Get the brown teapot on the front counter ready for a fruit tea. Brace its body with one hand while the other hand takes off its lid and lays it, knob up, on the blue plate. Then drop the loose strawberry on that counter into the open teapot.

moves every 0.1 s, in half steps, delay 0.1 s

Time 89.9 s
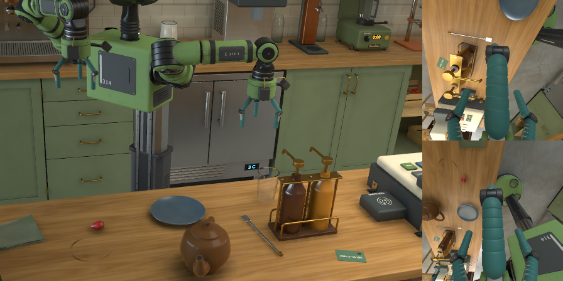C524 R408647658500600500410500543102e362604708 L544667655500600500410500543102e474617650

hold
L493508486500506500500
L483520464500514500500
L470534437500526500500
L461544418497534501500
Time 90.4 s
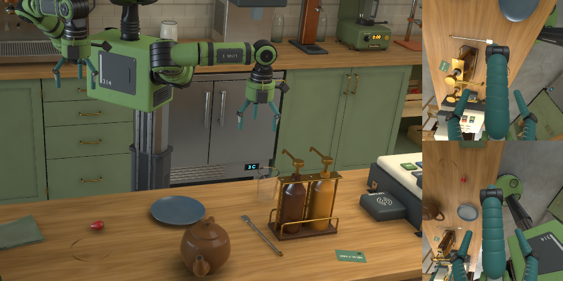C524 R408647658500600500410500543102e362604708 L541670650500600500413500550102e472619649

L456550405497538501500
L455554402497540501500
L453554401497542501500
L453554401497542501500
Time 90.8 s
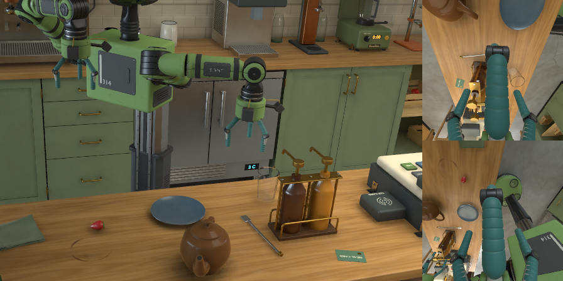C524 R408647658500600500410500543102e362604708 L533679633499600499428500570102e466625648

L453554401497542501500
L454554400497540501497
L454556400497540501500
L454556400496540500500
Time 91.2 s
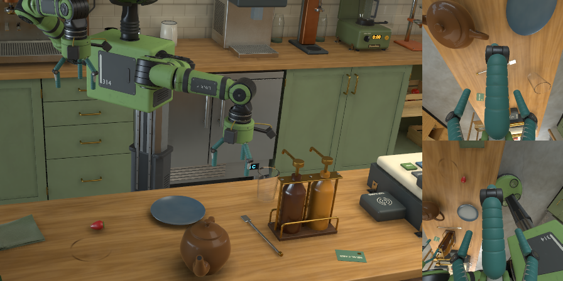C524 R408647658500600500410500543102e362604709 L525689615498600499448500586099e463631646

L455554402496540500500
L454552404497540501500
L459550408497538501500
L462546416497536501500
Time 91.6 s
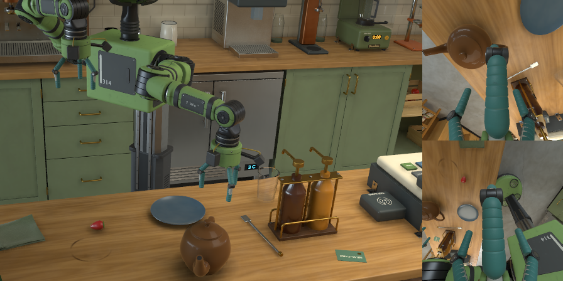C524 R408647658500600500410500543102e362604709 L517699597497600499471500596099e466638644

L468540427496530500500
L474532439497526501500
L481522457497518501500
hold
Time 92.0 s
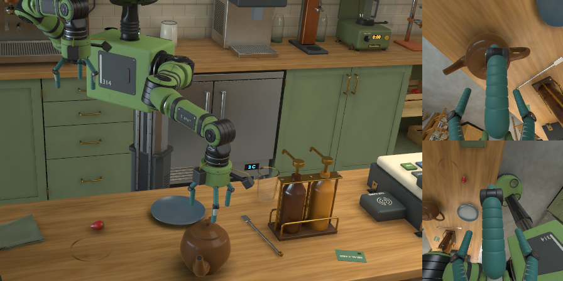C524 R408647658500600500410500543102e362604709 L511705586496600498488501599099e472644642

L499502493
hold
hold
hold
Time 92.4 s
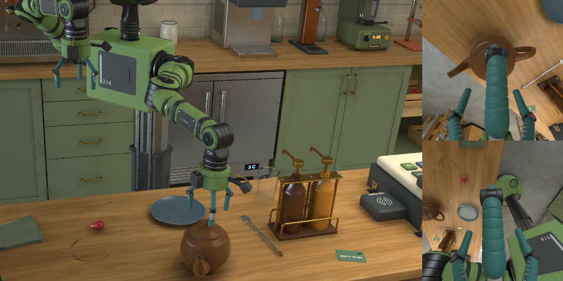C524 R408647658500600500410500543102e362604708 L511706585496600498489502599099e472644642

hold
hold
L503500499
hold
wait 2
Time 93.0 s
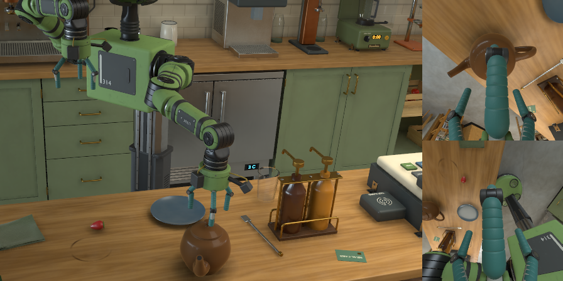C524 R408647658500600500410500543102e362604708 L512706584496600497489502599099e472644642

R499514491494496498496 L499526502
R500530485492492494493 L499552502
R500548476486488492500 L497572503
R500556470482486490496 L496568498
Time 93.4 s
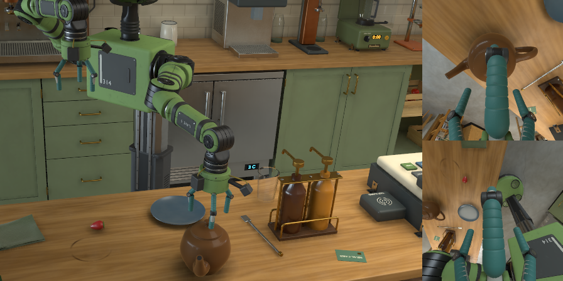C524 R408651656502600497409503540095e359606708 L511711585496600497489502599099e472648642

R500562465481484489500 L496556498
R500564465481484489496 L496540498
R499564467481484489500 L488522503
R499564467479484489497 L475510507500498500500
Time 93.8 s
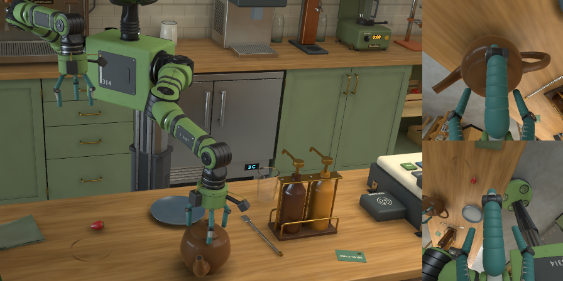C524 R408662650509599486406513530087e352612707 L511720584496600497489502599100e472652642

R500566465479482489500e463536499 L457508510502496501500
R498566464480482487496 L439508511501496503500
R497566462480484487500 L425508513501496503500
R499564462480484487497 L418508519501496503500
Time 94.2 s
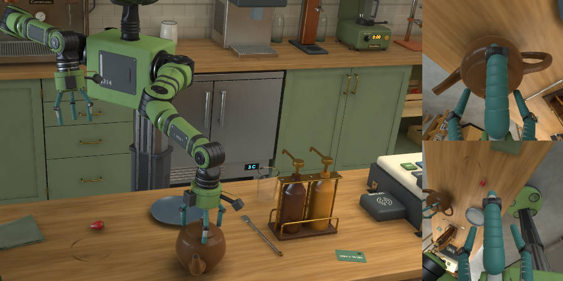C524 R408673644518595475404523518080e346619706 L505720586497600497487503599101e463651643

R500564465479484489500 L414508524501494503497
R500564465481482489496 L416506529503494503500
R500564465481484489500 L417506532503494503500e431482529
R500566465481484489497 L419508537503494503500e432484532
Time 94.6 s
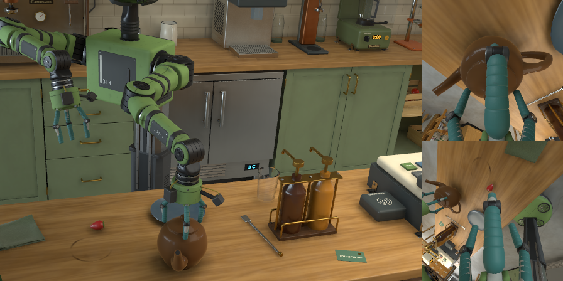C524 R408685638528590466405531504073e341629705 L491720590497600497483503599101e450649648

R499564467479484489500 L422508540501494503500
R499564467479482489496 L424508545503494503500
R502558470479482489500 L426508551503494503500
R506554472479484489497 L427508553503494503500
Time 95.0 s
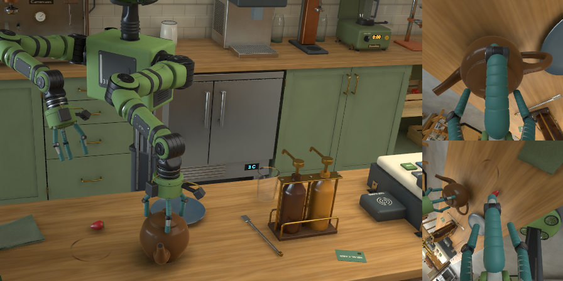C524 R409696632538583459408538490067e337640704 L478720597498600496479503598101e437647654

R508546475479484489500 L433508554503494503500
R511540481481486489500 L440508553503494503500
R507524488486490492500 L460508537e473474528
Le499454508
